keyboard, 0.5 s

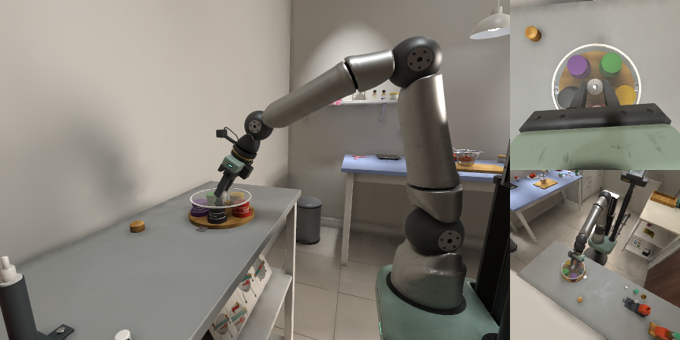R -100 212 699, -49 85 18, 34 0 94, 29. Base. Camera 288, 0 21 98, 100 1 0

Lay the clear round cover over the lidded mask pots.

> f2 s1 z24
